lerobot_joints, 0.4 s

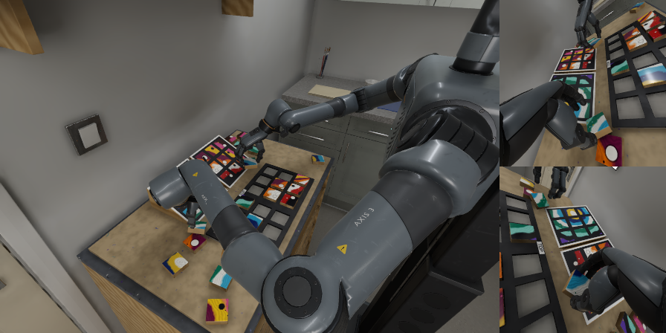R joints 33 49 -54 111 40 -53 24, 555 -82 81, 1 -1 -100, 77 64 0, 45, tips 17 17 123, 26 78 124, 6 78 124, -13 42 57. L joints 24 64 -33 103 86 -55 -35, 557 257 90, 1 0 -100, -49 87 -1, 58, tips 17 -10 124, 27 -84 125, 6 -84 125, -13 -40 67. Torso joints 783. Base. Camera 186 631 645, 37 -71 -60, -88 -48 3
{"right_j1.pos": 33.2, "right_j2.pos": 49.0, "right_j3.pos": -54.3, "right_j4.pos": 110.6, "right_j5.pos": 39.9, "right_j6.pos": -53.3, "right_j7.pos": 24.5, "right_grip.pos": 47, "right_thumb_x.pos": 16.9, "right_thumb_y.pos": 16.5, "right_thumb_z.pos": 123.4, "right_index_x.pos": 26.4, "right_index_y.pos": 78.3, "right_index_z.pos": 124.4, "right_middle_x.pos": 5.6, "right_middle_y.pos": 78.3, "right_middle_z.pos": 124.4, "right_ring_x.pos": -13.5, "right_ring_y.pos": 42.2, "right_ring_z.pos": 57.2, "left_j1.pos": 24.2, "left_j2.pos": 64.1, "left_j3.pos": -33.5, "left_j4.pos": 102.7, "left_j5.pos": 86.5, "left_j6.pos": -54.9, "left_j7.pos": -35.0, "left_grip.pos": 61, "left_thumb_x.pos": 16.7, "left_thumb_y.pos": -9.6, "left_thumb_z.pos": 123.5, "left_index_x.pos": 27.0, "left_index_y.pos": -84.2, "left_index_z.pos": 124.8, "left_middle_x.pos": 5.6, "left_middle_y.pos": -84.2, "left_middle_z.pos": 124.5, "left_ring_x.pos": -13.1, "left_ring_y.pos": -40.3, "left_ring_z.pos": 67.2, "t1.pos": 782.9, "forward.pos": 0.0, "left.pos": 0.0, "turn_left.pos": 0.0}

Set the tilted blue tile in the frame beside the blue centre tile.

{"right_j1.pos": 44.3, "right_j2.pos": 38.9, "right_j3.pos": -63.4, "right_j4.pos": 106.0, "right_j5.pos": 51.5, "right_j6.pos": -53.3, "right_j7.pos": 7.3, "right_grip.pos": 32, "right_thumb_x.pos": 17.7, "right_thumb_y.pos": 28.3, "right_thumb_z.pos": 121.7, "right_index_x.pos": 25.4, "right_index_y.pos": 71.6, "right_index_z.pos": 123.8, "right_middle_x.pos": 5.6, "right_middle_y.pos": 71.8, "right_middle_z.pos": 123.2, "right_ring_x.pos": -13.3, "right_ring_y.pos": 41.9, "right_ring_z.pos": 57.3, "left_j1.pos": 24.3, "left_j2.pos": 64.0, "left_j3.pos": -33.4, "left_j4.pos": 102.3, "left_j5.pos": 86.9, "left_j6.pos": -55.1, "left_j7.pos": -35.9, "left_grip.pos": 61, "left_thumb_x.pos": 16.6, "left_thumb_y.pos": -10.0, "left_thumb_z.pos": 123.5, "left_index_x.pos": 27.1, "left_index_y.pos": -83.9, "left_index_z.pos": 124.8, "left_middle_x.pos": 5.6, "left_middle_y.pos": -83.9, "left_middle_z.pos": 124.5, "left_ring_x.pos": -13.1, "left_ring_y.pos": -41.0, "left_ring_z.pos": 66.7, "t1.pos": 783.8, "forward.pos": 0.1, "left.pos": 0.0, "turn_left.pos": 0.0}
